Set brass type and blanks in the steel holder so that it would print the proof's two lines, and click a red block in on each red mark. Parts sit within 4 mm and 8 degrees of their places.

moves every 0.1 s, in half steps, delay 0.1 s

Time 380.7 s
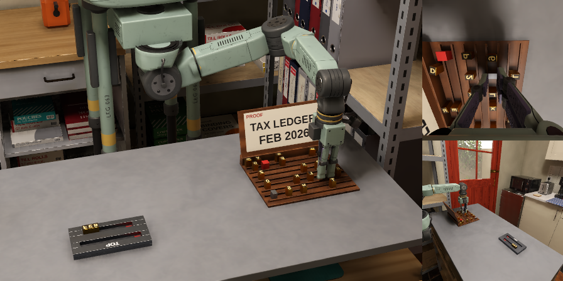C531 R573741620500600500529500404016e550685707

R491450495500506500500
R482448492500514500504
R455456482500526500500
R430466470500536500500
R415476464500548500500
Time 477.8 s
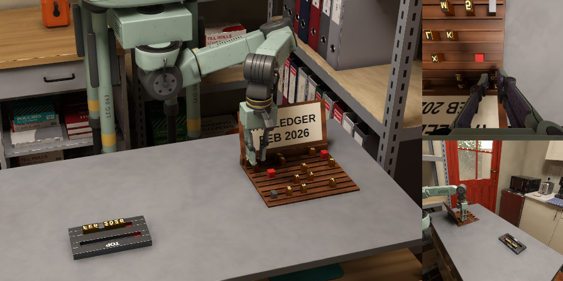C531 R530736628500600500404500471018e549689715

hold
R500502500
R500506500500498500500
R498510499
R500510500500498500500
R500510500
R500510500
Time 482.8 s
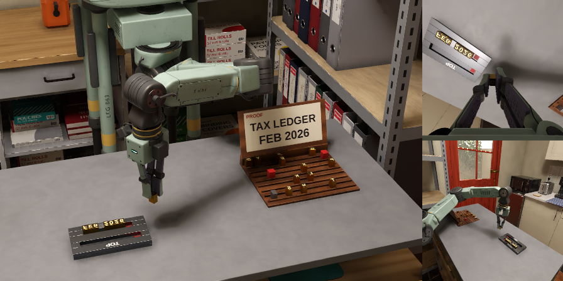C531 R465724570500600501567499574011e527683635

R436518446497564501500
R442522452497554501500
R455524461497542501500
R472526473500528500500
R489524487500516500500
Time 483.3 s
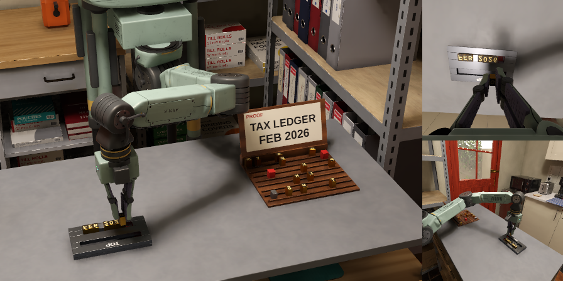C531 R450729558500600501593500536011e512688621

R495518497
R500510500497502501500
hold
hold
hold
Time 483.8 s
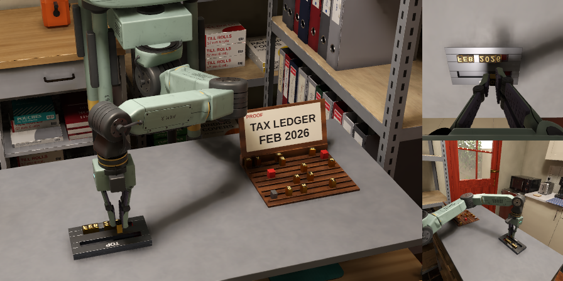C531 R449733557500600500596500529011e511690620

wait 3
R500502500502500501500
R503504499504500500500
R504508497506500501500
R501510498506500501500
R501510498505500503500
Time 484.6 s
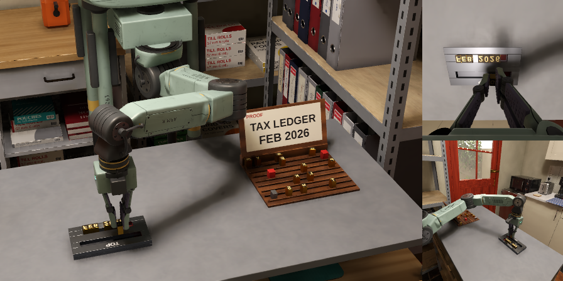C531 R449734556499600503596500529011e510691619

R499508497505500503500e495498497
R500508500e496488500
R498510499e498484503
R500510500e501490503
R500510500
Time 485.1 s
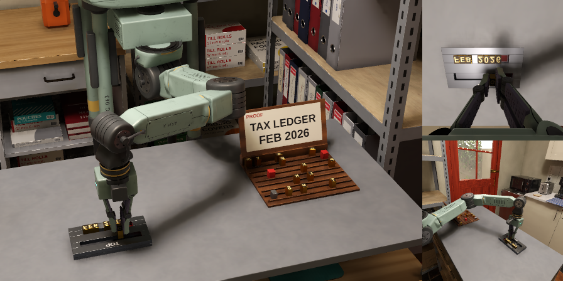C531 R449737556498600507596500529011e510690619

R500510500498500499500
R501510503495500497500
R500508504490500497500
R498508503492500498500
R499506502496500500500
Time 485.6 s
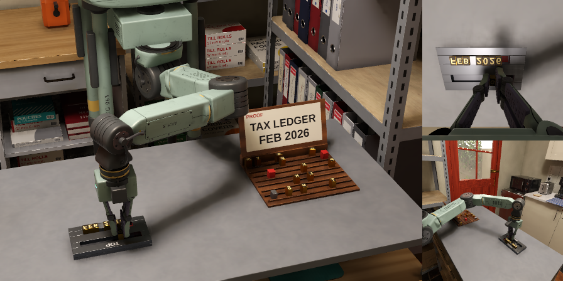C531 R449739557499600502596500529011e511690620

hold
R500500500500500500500
hold
hold
R500500500500500500507
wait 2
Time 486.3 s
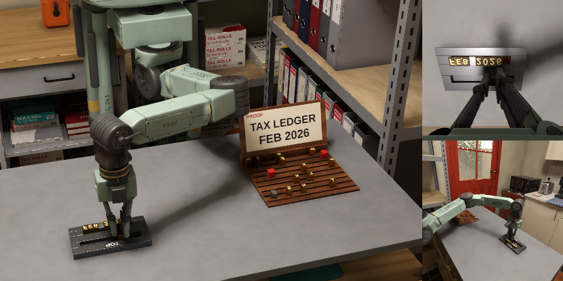C531 R449740557500600501596500529012e512690620

hold
hold
hold
R502484501500496500505
R504466505500490500500
R518460517500472500500
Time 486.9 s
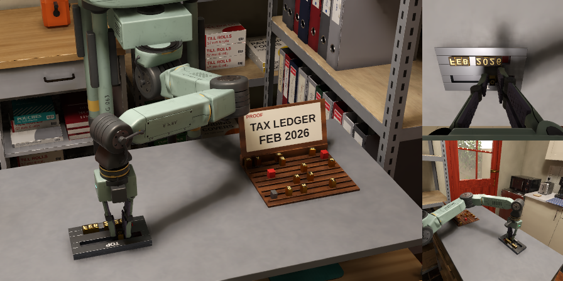C531 R449740557500600501596500529018e512689621

R532464529500454500500
R545472539500440500500
R549478543500434500500
R549484543501430498500
R548486541503428499500
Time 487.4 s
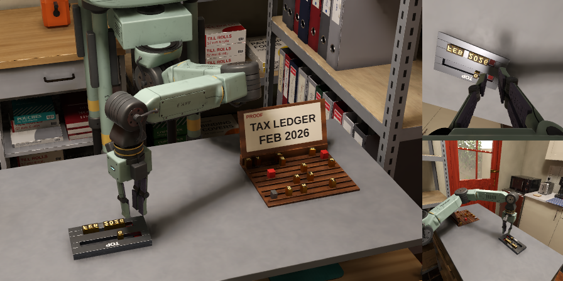C531 R458730565500600500575500567023e520682629

R545490539502430501500
R545490539500428500500
R543492538500428500500e532488545
R541492537502428501500e532500541
R541496537502428501500e531500543
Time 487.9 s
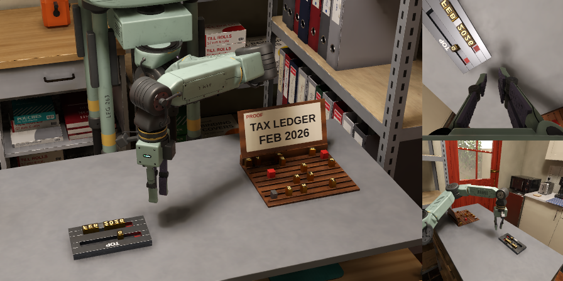C531 R469727574500600500525500597023e530677642

R541496537501430498500
R540494536501430498500e524494543
R539494533500430500500e526508540
R539498533502428501500e523500545
R541498534502428501500e520490550
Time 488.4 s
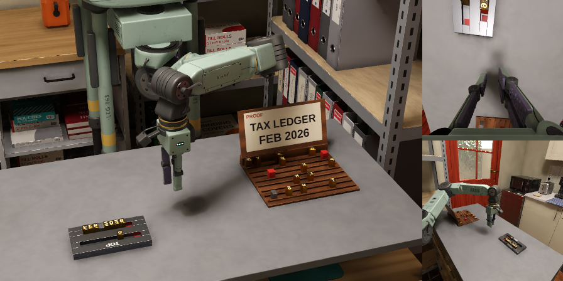C531 R481726585500600500455500589023e537677654

R538496535501430498500e522506542
R540498536501428498500e523508545
R539500533500430500500
R539498533500430500500
R540498536500428500500e517506548
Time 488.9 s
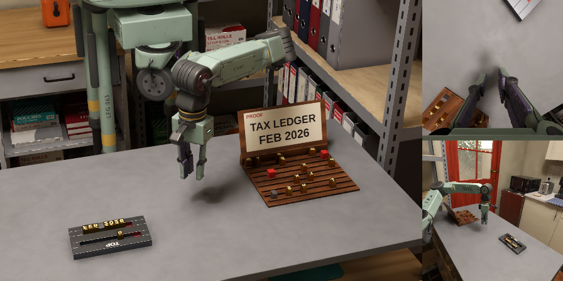C531 R491725594500600500410500543023e543676667

R540500536502428501500e518514546
R541502534502430501500e510498551
R541500534501430498500e506486556
R543500538501428498500e512508552
R543504538500432500500e510512551
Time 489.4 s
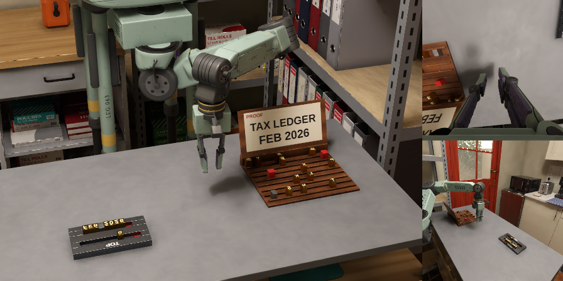C531 R502725603500600500403500478023e546675682

R545506539500430500500e504500559
R546504541500428500500
R547506542502430501500
R549510543502432501500e505516557
R547516542500436500500e507526554
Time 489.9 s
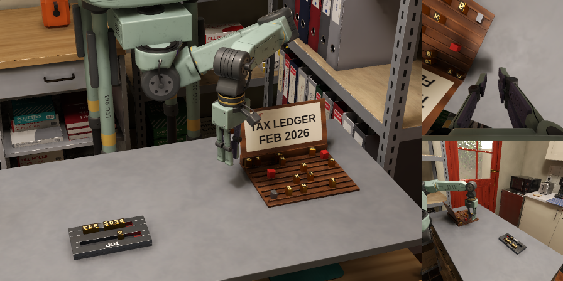C531 R514726614500600500436500423023e547675698

R543522538500442500500e499514552
R531526526501456498500e495502538
R517528514501472498500
R508526507500486500500
R503522504
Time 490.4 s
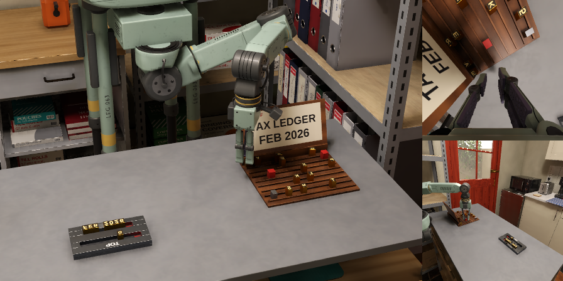C531 R523732622500600500476500403023e547679709

R500510500
hold
hold
hold
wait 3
R509500505
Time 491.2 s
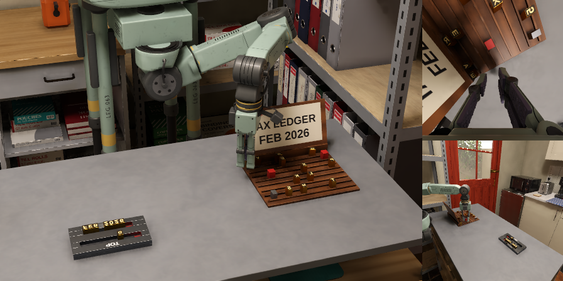C531 R524735623500600500478500402023e547680710

R517502511
R522504514
R524504515
R521506512
R512508507
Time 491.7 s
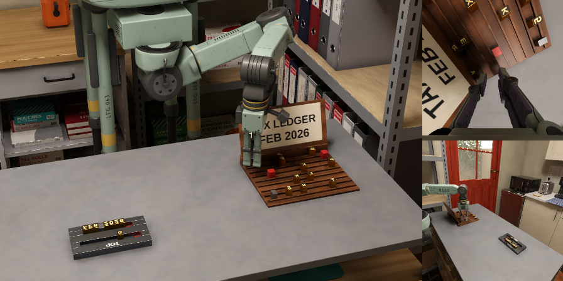C531 R528735626500600500478500402023e547681714

R507508504
hold
R500502500
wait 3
R500502500
R500506500
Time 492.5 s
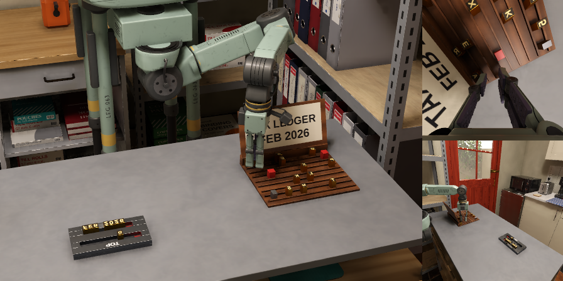C531 R530737626500600500478500402023e547682715

R500510500
R500512500
R500512500
R500512500
R500512500
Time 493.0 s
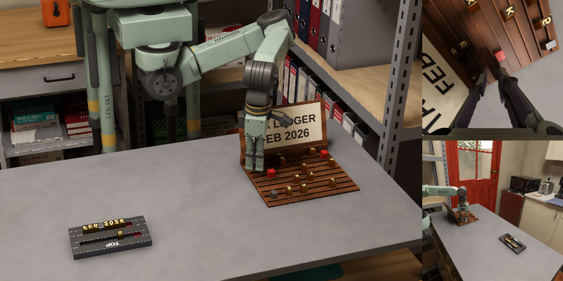C531 R530740626500600500478500402023e547683715

R500512500
R500510500
R499508502
R500504504
hold
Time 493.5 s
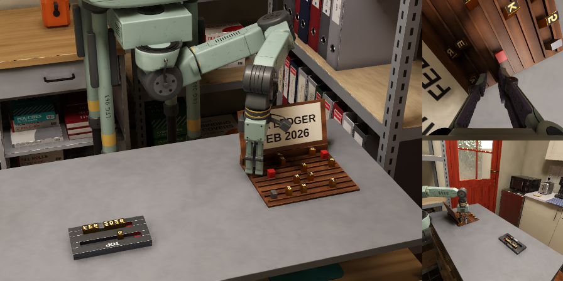C531 R530742627500600500478500402023e547684715

R501500503
R503500502
R508500502
R510500503
R508500502
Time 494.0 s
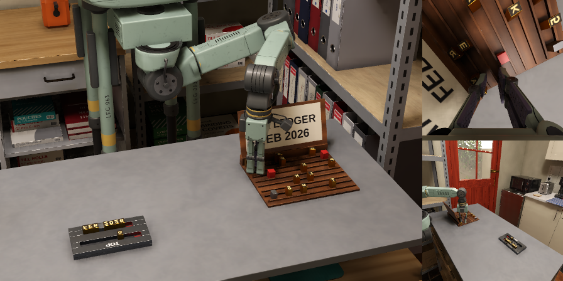C531 R530742627500600500478500402023e547685716

R508500502
hold
hold
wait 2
R499500497
R499494497
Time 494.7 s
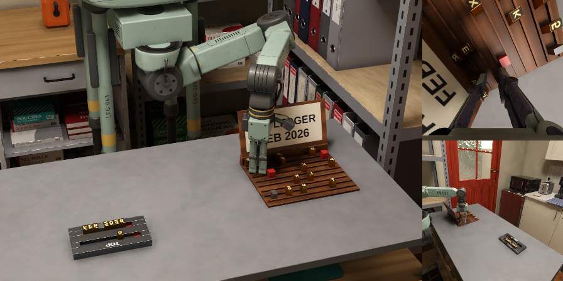C531 R532742628500600500478500402023e547685717

R499488497
R500478500
R500472500
R500480500
hold
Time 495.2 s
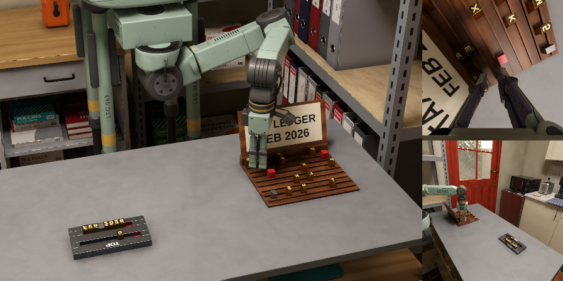C531 R532737627500600499478499402023e547683717

hold
R500494500504506500495
R499488502510516503500
R501486503515528506500
R504488505520540509500
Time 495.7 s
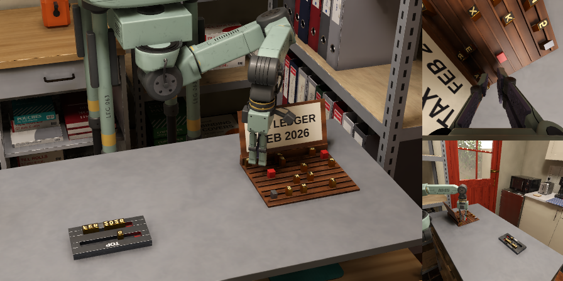C531 R532736628499600504471504404018e547682715

R506488506524550514500
R506488506526552519500
R505488507527554522500e503488449
R505490507524554523500e498482453
R507490508522554526500e493474455
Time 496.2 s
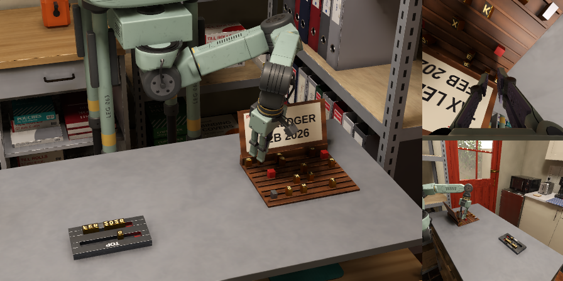C531 R533732629491595529430514430018e549682703

R507490508523550529500e497488455
R507490508519542527500e499494461
R508494507516536525500e492482468
R506500506511526517500e489478478
R503508504507516513500e493488487
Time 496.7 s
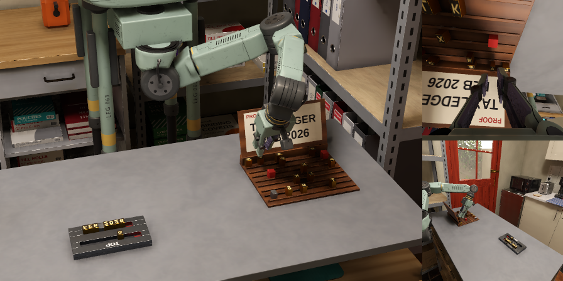C531 R535730631484586548407504462018e548677692

R501514503503508506500
R502516501
hold
hold
hold
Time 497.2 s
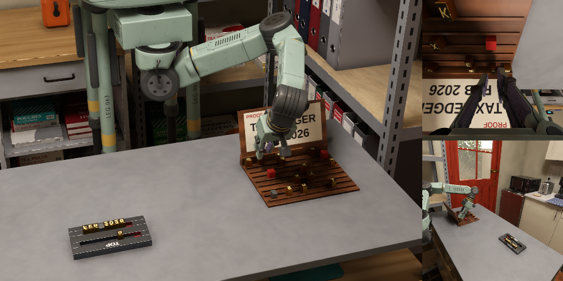C531 R535733632483584552405500470018e547677690

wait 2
R498502499
R498508499
R498512499500502500500
R498512499
R500512500
R500512500
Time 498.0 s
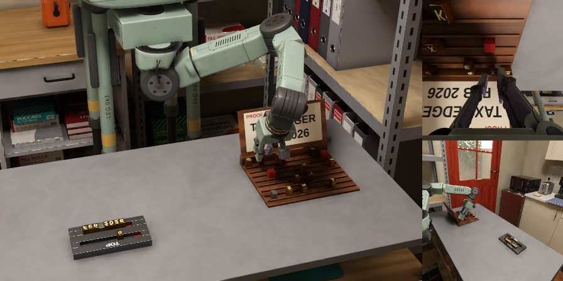C531 R535735632484584552404500471018e548678690

R500512500
R500512500
R500510500
R500510500
R500512500
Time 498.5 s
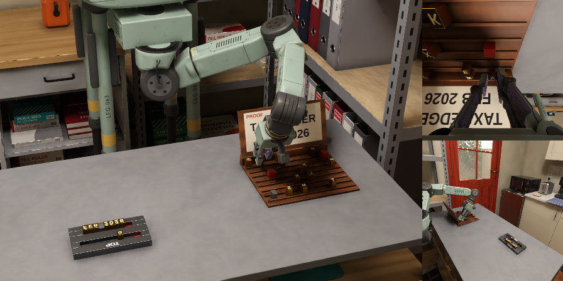C531 R535738632484584552404500471018e548679690

R500512500
R500510500
R500506500
R500504500
hold
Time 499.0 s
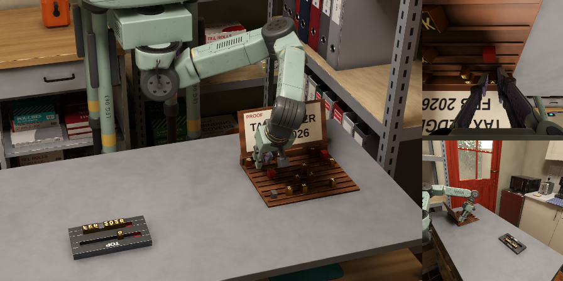C531 R535741632484584552404500471018e549680689

hold
R500500500500500500491
hold
hold
hold
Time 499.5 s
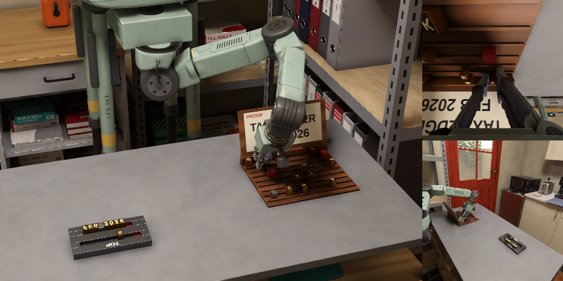C531 R535741632484584552404500471012e549681689

hold
hold
R500484500
R500468500
R500450500
R500442500
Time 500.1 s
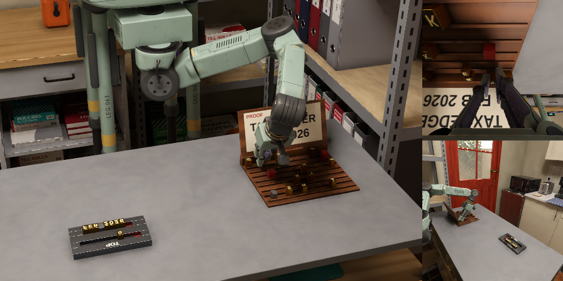C531 R535738632484584552404500471011e548679690

R501446498e482458499
R500458496e480456496
R504486484
R509514475
R509528475
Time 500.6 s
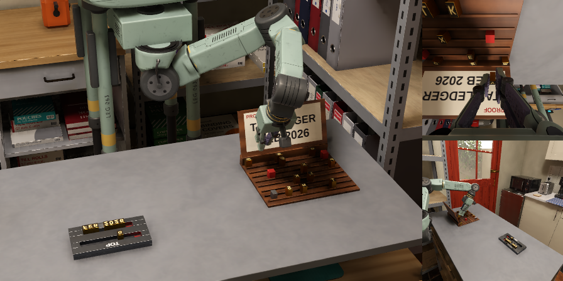C531 R535727630484584552404500470011e544671688

R504530484500498500500
R502522492
R501518498
hold
R500502500
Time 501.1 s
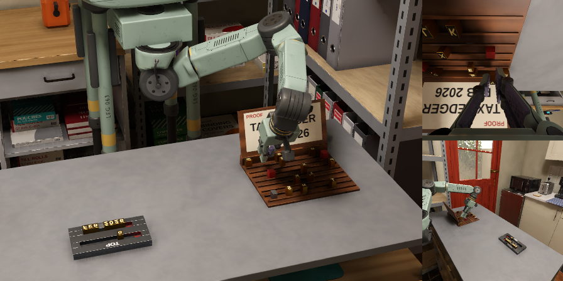C531 R537733626483584552405500470011e546675684

hold
hold
R500500500
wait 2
R500502500
R500506500
R500510500
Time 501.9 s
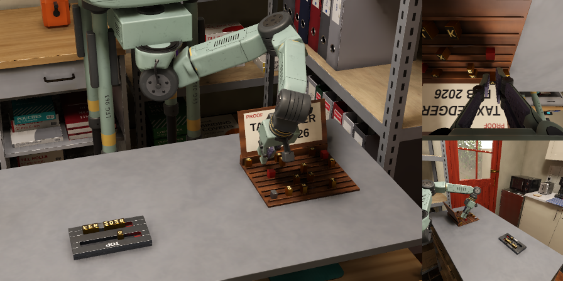C531 R537734626483584552405500470011e546675685

R500512500
R500512500
R500512500
R500510500
R500510500
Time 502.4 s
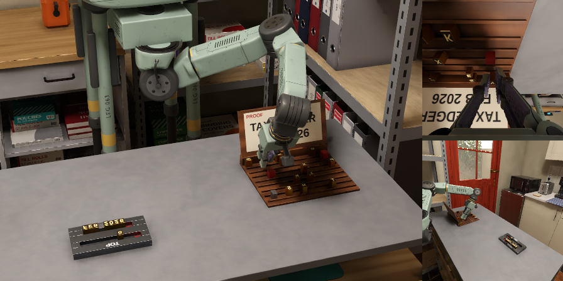C531 R537737626483584552405500470011e547676684

R500512500
R500512500
R500510500
R500510500
R500510500
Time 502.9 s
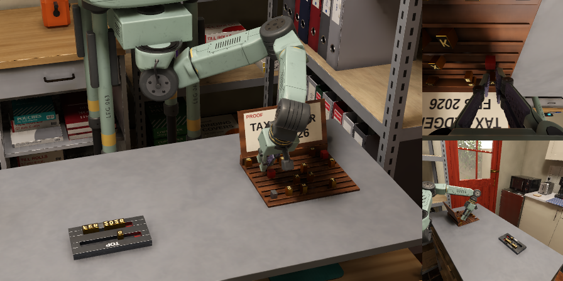C531 R537740626483584552405500470011e547678684

R500508500
hold
hold
R500500500500500500506
hold
hold
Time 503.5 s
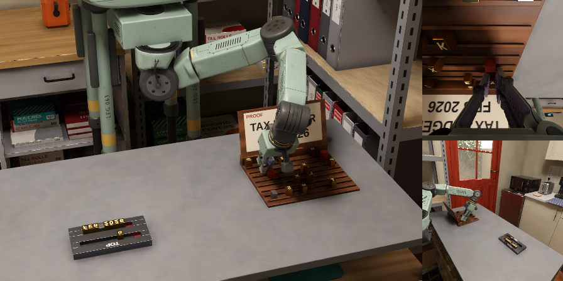C531 R537741626483584552405500470012e548678684

hold
hold
hold
R500484500
R497468501500500500505
R492456502502500501500
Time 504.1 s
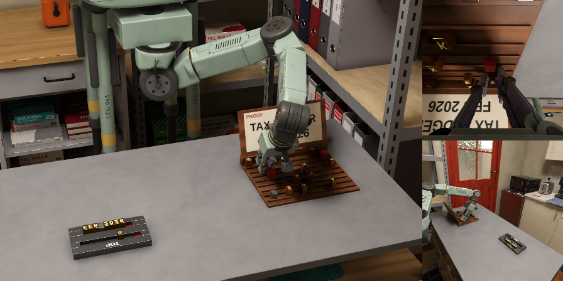C531 R537740626483584552405500470018e547678684

R484456505506500501500
R466462511510500503500
R455474516514500503500e485470490
R460492514511500504500e488478489
R473510508508500502500
